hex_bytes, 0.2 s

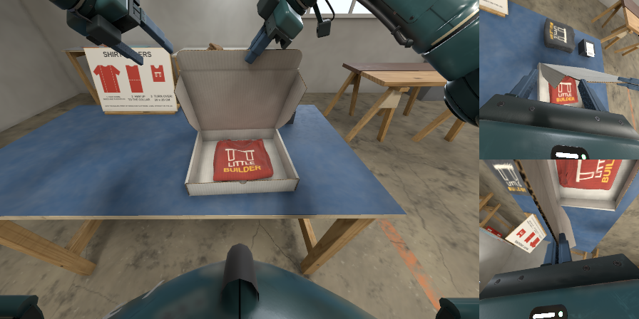R 26 71 451, -56 75 34, 6 45 -89, 3. L -199 62 432, 33 67 66, 94 -29 -18, 79. Base. Head 0 42. Camera 423, 0 67 74, 100 0 0

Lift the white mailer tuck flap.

800800800800800800F848C27F583776C7D167B41C800800800800800
